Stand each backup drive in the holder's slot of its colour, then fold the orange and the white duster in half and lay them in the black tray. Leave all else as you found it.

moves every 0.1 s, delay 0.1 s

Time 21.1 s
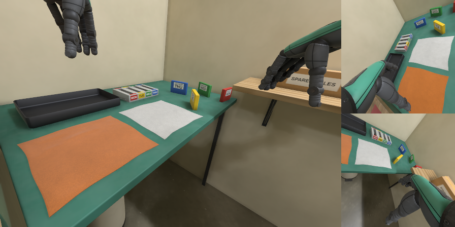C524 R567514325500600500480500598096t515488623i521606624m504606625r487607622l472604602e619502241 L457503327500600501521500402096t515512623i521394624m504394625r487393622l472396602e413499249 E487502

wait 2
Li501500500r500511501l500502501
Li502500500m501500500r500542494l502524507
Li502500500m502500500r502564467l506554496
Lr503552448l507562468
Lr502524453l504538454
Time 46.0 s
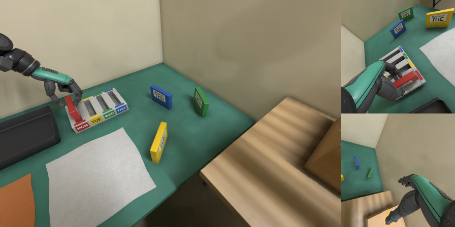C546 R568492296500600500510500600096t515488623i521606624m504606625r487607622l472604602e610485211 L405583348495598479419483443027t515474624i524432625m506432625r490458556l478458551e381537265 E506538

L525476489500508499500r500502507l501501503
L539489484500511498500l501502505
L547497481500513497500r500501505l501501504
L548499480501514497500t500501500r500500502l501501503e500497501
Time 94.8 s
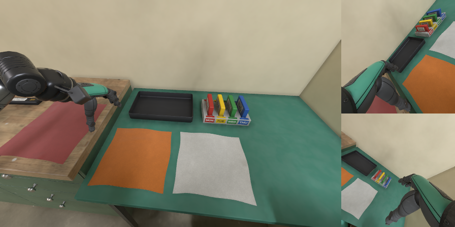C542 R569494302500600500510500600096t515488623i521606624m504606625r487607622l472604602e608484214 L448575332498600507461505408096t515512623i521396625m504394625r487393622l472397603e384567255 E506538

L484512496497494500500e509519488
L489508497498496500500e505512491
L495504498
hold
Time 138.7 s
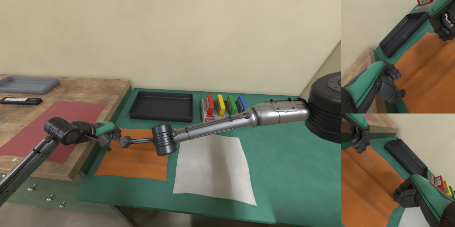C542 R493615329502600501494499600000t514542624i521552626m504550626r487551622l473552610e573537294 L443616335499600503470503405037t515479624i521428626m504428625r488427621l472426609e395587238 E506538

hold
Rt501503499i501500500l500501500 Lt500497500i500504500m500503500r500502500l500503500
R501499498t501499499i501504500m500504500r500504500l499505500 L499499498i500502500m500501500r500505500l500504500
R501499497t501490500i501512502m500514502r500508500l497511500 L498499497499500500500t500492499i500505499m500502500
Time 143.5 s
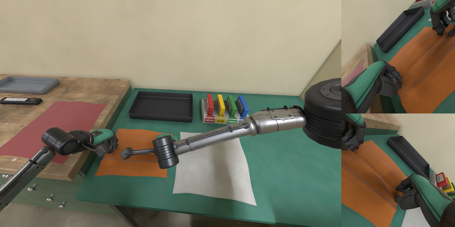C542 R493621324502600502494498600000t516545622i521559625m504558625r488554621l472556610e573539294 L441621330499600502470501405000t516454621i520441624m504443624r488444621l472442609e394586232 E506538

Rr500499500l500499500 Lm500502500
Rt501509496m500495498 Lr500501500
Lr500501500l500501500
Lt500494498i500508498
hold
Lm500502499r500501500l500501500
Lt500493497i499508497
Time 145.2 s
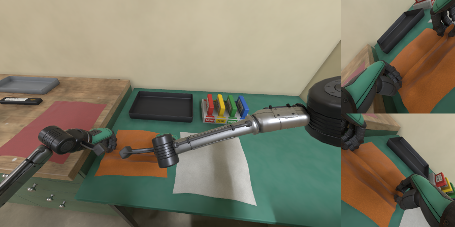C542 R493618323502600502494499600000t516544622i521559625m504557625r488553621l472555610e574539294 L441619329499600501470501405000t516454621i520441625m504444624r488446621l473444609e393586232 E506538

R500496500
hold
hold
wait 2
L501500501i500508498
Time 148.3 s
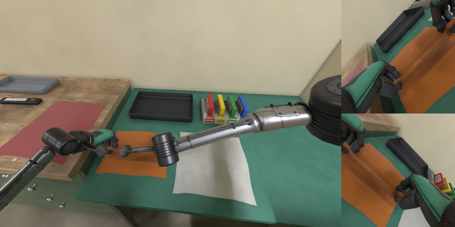C542 R493617323502600502494499600000t516544622i521559625m504557625r488553621l472555610e574538294 L441621330499600501470501405000t516456621i521441624m504441624r488442621l472440609e394586232 E506538

L500501498t500494498m500502500l501502500
L500501498i500507499m500503500r500502500
L500501498i499507498
L500501498t501493498r500501500l500501500
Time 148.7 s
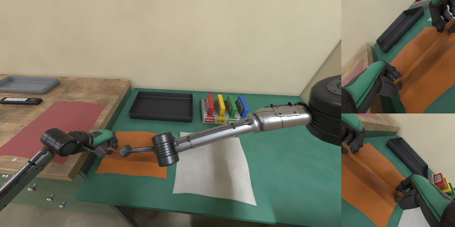C542 R493617323502600502494499600000t516544622i521559625m504557625r488553621l472555610e574538294 L441621329499600502470501404000t516456621i521441625m504442624r488444621l473442609e394586231 E506538

Li499508497m501503499r500502500l500502500
hold
R500500500 Lt501492497
hold
hold
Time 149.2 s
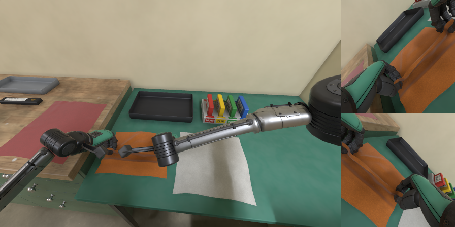C542 R493617323502600502494499600000t516544622i521559625m504557625r488553621l472555610e574538294 L441621329499600502470501405000t516456622i521441625m505443625r488446621l473444609e394586231 E506538

R500500501t501507497i500492497m500497498r500501500l500501500
R500500503t500498500i500498499m500502500r500505501l500505500
R500500504t499488502i500504500m500507500r500508500l500508500
R500499504t499485503i500506501m500508501r500511500l499510500
R500500504t499486503i500507501l501507500
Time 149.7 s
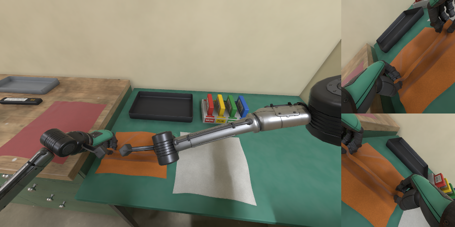C542 R493617325502600501494499600003t516541622i521558625m504559625r488558622l472560610e574538294 L441621329499600502470501405000t516456622i521441625m505443625r488446621l473444609e394586231 E506538

R501501505t500493501l501505500
R500503504t500498500i500501500
R500504503
R500505502
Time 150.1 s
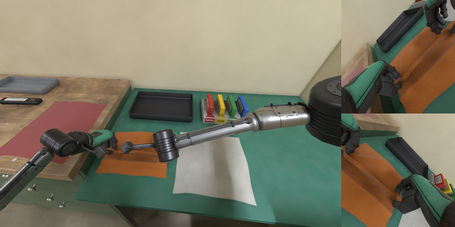C542 R494618326502600501494499600022t515528625i521565626m504565626r488566622l473567610e574539294 L441621329499600502470501405000t516456622i521441625m505443625r488446621l473444609e394586231 E506538

R500506500
R500506499
R500505500e497499501
Re497497501
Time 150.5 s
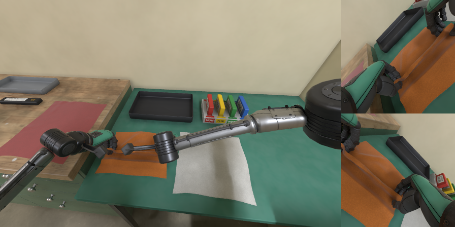C542 R494620327502600501494499600021t515529624i521565626m504565626r488566622l473568610e574540294 L441621329499600502470501405000t516456622i521441625m505443625r488446621l473444609e394586231 E506538

hold
hold
R500502499t500501500i500499500m500499500r500497500l500497500
R500502498t501506499i500497499m500498499r500493500l500493500
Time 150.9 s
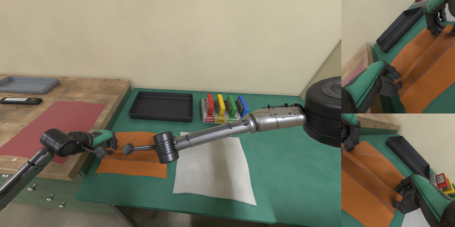C542 R494620327502600501494499600021t515529624i521564626m504565626r488566622l473568610e573539294 L441621329499600502470501405000t516456622i521441625m505443625r488446621l473444609e394586231 E506538

R500502498t501512497i500493498m500496499
R500502498t502517495i499490497m500495498
R500502498t502516495
Rm500497499r500499500l500499500
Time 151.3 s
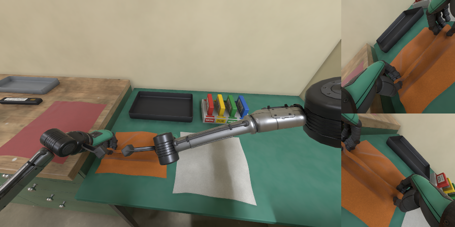C542 R494621326502600501494499600004t516541621i521557623m504561624r488559622l473561610e573539294 L441621329499600502470501405000t516456622i521441625m505443625r488446621l473444609e394586231 E506538

R500500497i500496499r500498500l500498500
Lm500503499
R500500498t500506498m500498500
R500500498i500495499m500497500r500499500
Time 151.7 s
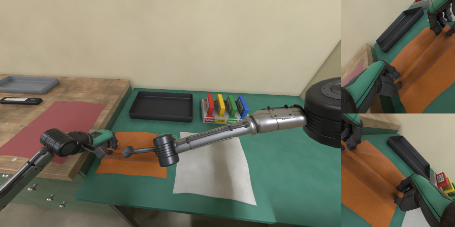C542 R494621325502600502494498600002t516542621i521557624m504560624r488557622l472559610e573540294 L441621329499600502470501405000t516456622i521441625m505443625r488446621l473444609e394586231 E506538

R499500497t500507498r500499500l500499500
Ri500494498r500498500
Rt501508498m501497499l500498500
R500501499i500493498m501496499
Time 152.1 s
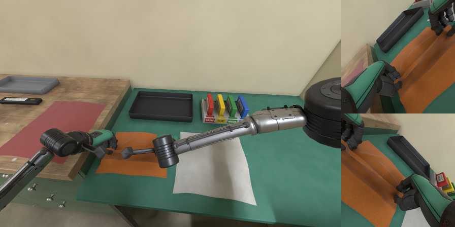C542 R493621325502600502494498600001t516543621i521557624m504559625r488555622l472558610e573540294 L441621329499600502470501405000t516456622i521441625m504443625r488446621l473444609e394586231 E506538

Rr500499500
Rt500508497r500499500l500499500
Ri499492498m500495499
Rr500499500l500499500
Ri499492497m500495498r500499500
Rt500510496i500491497m500495498r500498500l500499500
R500500499 L500500500
R500494499 L499494500
R500487500 L499487500
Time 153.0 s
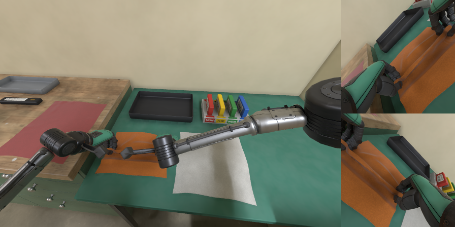C542 R494621324502600502494498600000t516542622i521557625m504558625r488553622l472555610e573540294 L441621329499600502470501405000t516456622i521441625m504443625r488446621l473444609e394586231 E506538

R500481501l500499500 L500481500m500503499
R500479500 L500478500
R500478500 L500478500
R500481500 L500481500
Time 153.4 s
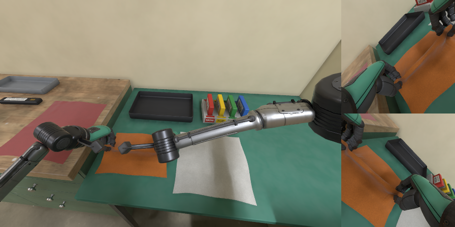C542 R493613324502600502494498600000t516542622i522557625m504557625r488552622l472554610e575536294 L441614329499600501470501404000t516456622i521441625m504444625r488446621l473444609e392585233 E506538

R500489501 L500489500i500509498l500501500
hold
Lr500501500
Lt501491497i499509497m500503499
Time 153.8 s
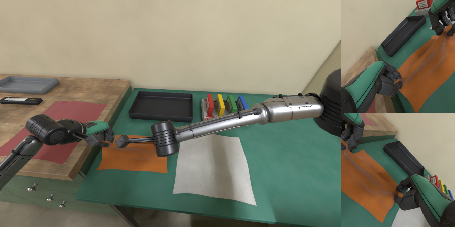C542 R493608324502600501494499600000t516542622i522557625m504557625r488552622l472554610e576534293 L441609329499600501470501404000t516456622i521442625m504444625r488446621l473445609e392584235 E506538

Ll500501500
Lm500504499r500501500
R501494501501500500500e500493500 L501494501501500500500t501490496
R503484504503499500500 L503484504503499500500i500510496r500501500
R505472508504499500500 L504472508504499499500
R507463511506499501500 L505463511506499498500
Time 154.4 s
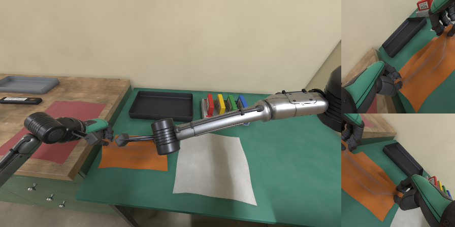C542 R494605325502600504493497600000t516542622i522557625m504557625r488552622l472554610e577531293 L441605329499600503471503404000t516456622i521442625m504444625r488448621l473446609e391583236 E506538

R509461515507498501500e513480493 L508459515507499498500
R512463520508498500500e514480492 L511461520508499498500i499510497
R515468527509499500500e517484491 L514467527509499497500
R518475534510499501500e518491491 L518475535510500497500
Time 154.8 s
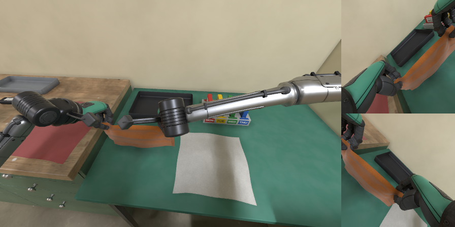C542 R498589332501599514491486599000t516542622i522557625m504557625r488552622l472554610e582524290 L445589337502599513473513405000t516456622i521442625m504445625r488448621l473446609e391582246 E506538

R520481540511500501500e517496492 L520482542511500497500t501489496m500504498r500501500l500501500
R521489543510501501500m500496499e512503495 L521489545510501497500
R518492545509501501500e507502497 L519492546510501497500
R515496544508500501500e504505499 L516496545508500497500
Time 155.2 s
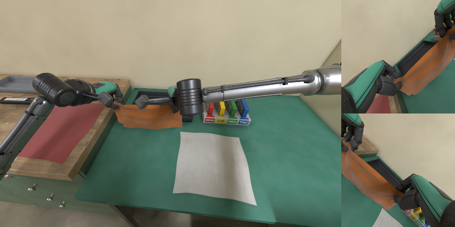C542 R506580349500596528491472596000t516542622i522557625m504557625r488552622l472554610e589521287 L453580354506596527473528408000t516456622i521442626m504445625r488449621l473447609e397583260 E506538

R512497544507500501500e498506502 L512498545507500498500
R510501544505500501500e494506504 L510501545506501499500
R507502544504500501500t501511496 L508502545505500499500
R506502545504500500500 L507503545504500499500
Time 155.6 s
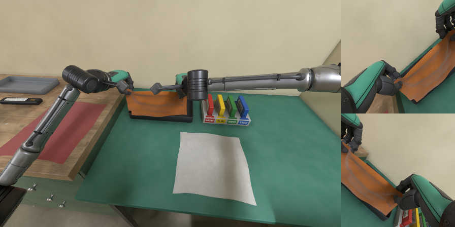C542 R512579369499593537492463592000t516542622i522557625m504557625r488552622l472554610e588524288 L458579374509593536473537411000t516456622i521442626m504445625r488449621l473447609e407584272 E506538

R506502545505500500500 L507503545504500499500
R506502544504500501500i499490497r500499500l500499500e482509508 L508503545504500498500
R506502544504500501500e478509509 L508503544504500499500
R506501545504500500500m500496498e474510509 L507502544504500499500
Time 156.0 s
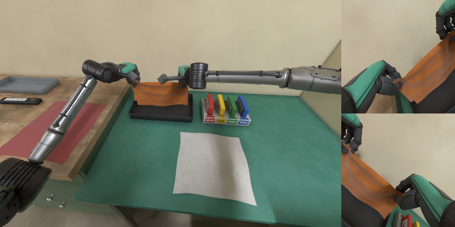C542 R515580388498591542492458590000t516543622i522557626m504557625r488552622l472554610e582528291 L462580393510591541474542413000t516456622i521442626m504445625r488449621l473447609e416581283 E506538

R505504543504500500500e472514508 L506505543504500499500
R504506540504500501500t501512496e470515506 L506507540504500499500
R503511534 L505512533
R502514526m501496498 L504516526502499500500
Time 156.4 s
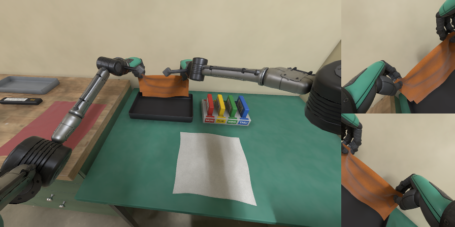C542 R518582407498589546492454588000t516542623i522557626m504556625r488551622l472553610e570533295 L464582412512589545474546415000t516456622i521442626m504445625r488449621l473447609e427574293 E506538

R500518518501500500500i499489496r500499500l500499500 L502520519
R499520513m501495498 L501523513501500500500
R499522504 L500523503
R498521492 L500522492
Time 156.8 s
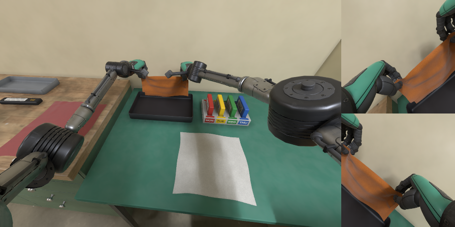C542 R519589416498588547492453588000t516543623i522557626m504556625r488551622l472553610e556541296 L465589421512588546475548416000t516456622i521442626m504445625r488449621l473447609e434569298 E506538

R498519484e522508499 L498520484
R498518481e523508498 L498518481
R498517481e520507497 L499518481
R498517482e517506497 L498517482
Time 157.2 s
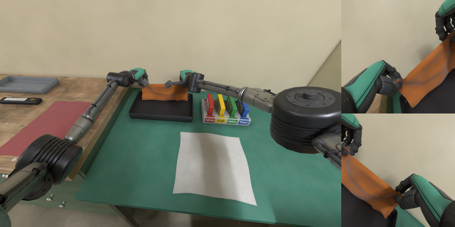C542 R519598411498588548492452588000t516543623i522557626m504556625r488550622l472552610e562545295 L465598416512588546475548416000t516456622i521442626m504445625r488449621l473447609e431576293 E506538

R498518481e516506497 L498518481
R498517480e515506496 L498516481
R498515481e513506496 L498514481
R498513482e512505496 L498513482
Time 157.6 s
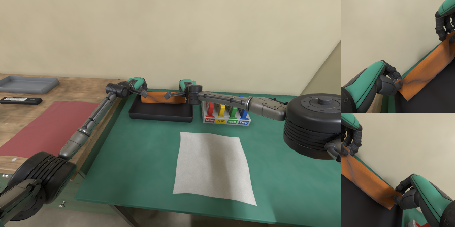C542 R518605403498588548492452587000t516543623i522557626m504556625r488550622l472552610e570548294 L464605408511588547475548416000t516456622i521442626m504445625r488449621l473447609e427583285 E506538

R498512482e512505496 L498513482
R499511482e512504496 L499510483
R498510481 L499510482
R499510482 L498510482
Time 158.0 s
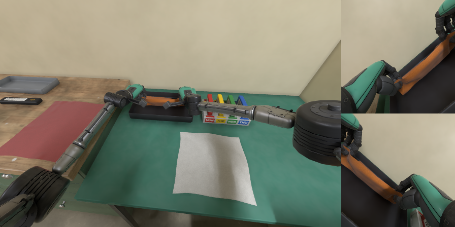C542 R517610395498588548492452587000t516543623i522557626m504556625r488550622l472552610e575550292 L464611400511588547475548416000t516456622i521442626m504445625r488449621l473447609e424589278 E506538

R499509483 L498509482
R498509483 L498508483
R498507487 L499506488
L499503495
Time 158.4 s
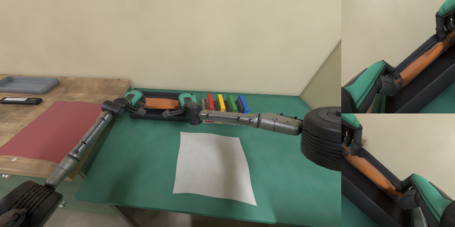C542 R516615388498588548492452587000t516543623i522557626m504556625r488550622l472552610e579553290 L463615393511588547475548416000t516456622i521442626m504445625r488449621l473447609e421593271 E506538

L500501499
hold
hold
Rt500510496i498491496m500497498r500501500l500501500 Lt501491497i500509497m500503499r500499500l500499500
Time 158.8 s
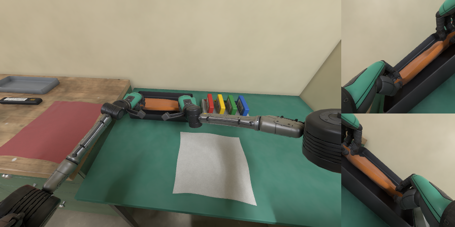C542 R516616386499588548492452587000t516543623i522557626m504556625r488550622l472552610e579553290 L463616391511588546475548416000t516456622i521442626m504445625r488449621l473447609e420593270 E506538

R500499500t499500499i499498498m500502499r500507501l500506500 L500499501t500501499i500502498m500497499r499493501l499494500
R500498502t499489501i499506499m500508500r500510500l500511500 L501498502t499513501i500494499m500491500r500486501l500487500
R500498503t499485502i500509500m500509501r500515500l501511500 L501498502t499517502i500491500m500490500r500489500l500487500
R500497502t499485502i500510501m500508501r500510499l500507500 L501497502t500516502m500492501r500492499
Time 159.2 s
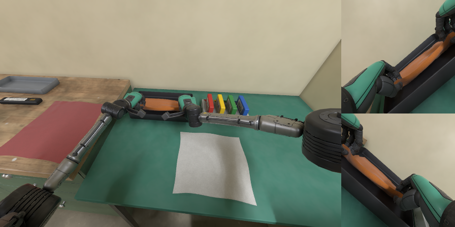C542 R516615387499588548492452587008t515538623i521559625m504561625r488558622l472560610e579553290 L463615392512588546475548416007t515462623i521440625m504439625r487440622l472438609e420593271 E506538

R500495501t500492501i500505501r500507500l500507500 L500495501t500508501r500495499l500495500
R500489497t500497500i500501500 L499490497t500502500i500499500
R500483492e510488499 L498483492
R501478487e513484498 L497478487
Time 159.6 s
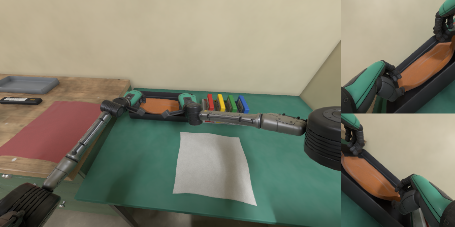C542 R516612386498588548492452587025t515527624i521566626m504567625r488567622l472568610e580552290 L463612391512588546475548416024t515473624i521434625m504434625r487433621l472431609e420592271 E506538

R502477483499500500500t500498500i500502500m500502500r500502500l500502500e515484497 L497476484t500502500i500498500m500498500r500498500l500498500
R503478478498500500500e518484495 L500477480498500500500
R505481473496500500500 L503482474495500501500
R508484464493501500500 L507484466493501502500
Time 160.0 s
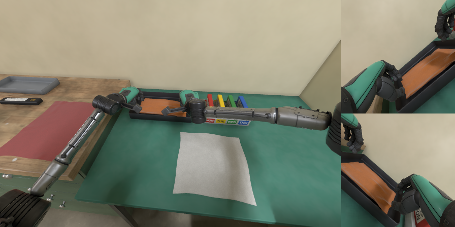C542 R517603378498589546492454588028t515526624i521568626m504568625r488569622l472570610e586545289 L462603384511589545475546415027t515474624i521432625m504432625r487431621l472430609e416593268 E506538

R509486456491501500500 L509486459492501503500
R510487453490501499500e524483487 L511486455491501503500
R512488453490501499500e521483487 L513488454490501503500
R516490454490502499500e525486483 L518490456490501503500
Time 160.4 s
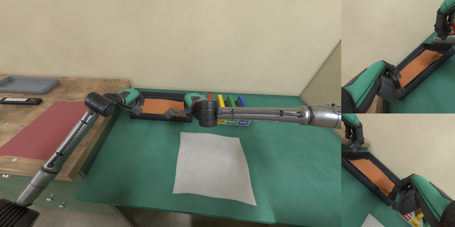C542 R521597360499594535493465593028t515525624i521568626m504569626r488569622l472570610e597539284 L466597366508594534472535411028t515475624i521432625m504432625r487431621l472429609e412593263 E506538

R522494456489502499500e527490479 L524493459490501503500
R529497461490501499500e530490474 L531496463490501503500
R535500466491501500500 L538500468491501503500
R541504473491501500500 L543504474492501502500
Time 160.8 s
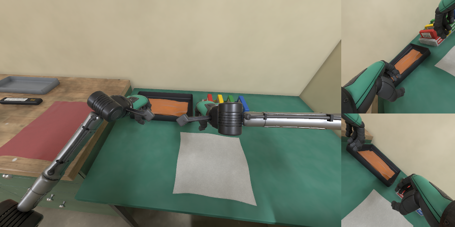C542 R531595341500597522495478597028t515525624i521568626m504569626r488569622l472570610e608534275 L477595348504598521470521407028t515475624i521432625m504432625r487431621l472429609e414594263 E506538

R544507479492501499500 L546506479493501502500
R545510483493501499500 L548509483493501502500
R545510485494501500500e522499460 L548510485494501502500
R544510487494501500500 L546509486495501501500
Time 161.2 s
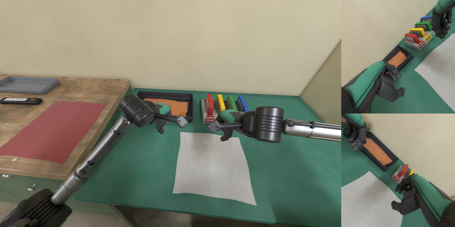C542 R550598331501599512496488599028t515525624i521568626m504569626r488569622l472570610e620534259 L497598339501599511468511406028t515475624i521432625m504432625r487431621l472429609e427597269 E506538

R541509488495501499500 L543508487495501501500
R533507490496500499500 L534507489496501501500e521496512
R523505493497500500500 L524504493497500501500e509493514
R511502497 L512503497e503495509
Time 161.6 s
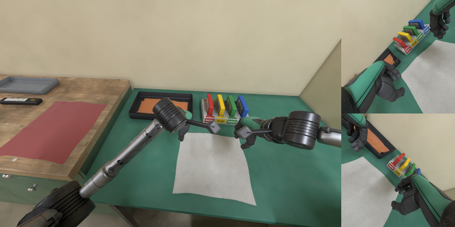C542 R566602326502600505497495600028t515525624i521568626m504569626r488569622l472570610e626535244 L513602334499600504467504406028t515475624i521432625m504432625r487431621l472429609e439596273 E506538

R503500499
hold
L499499500
R500502501 L500501500
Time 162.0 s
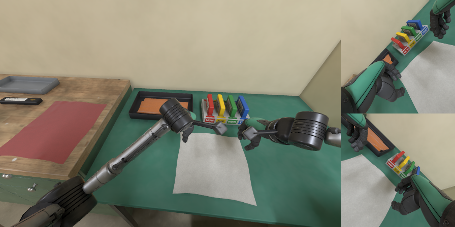C542 R568602326502600504497496600028t515525624i521568626m504569626r488569622l472570610e628535240 L515602333499600503468503405028t515475624i521432625m504432625r487431621l472429609e441595276 E506538

R501513504 L500512503
R501524508500499500500 L500525506500499500500
R501530510499498500500 L500531507500498500500
R501529510500498500500 L501530507500498500500
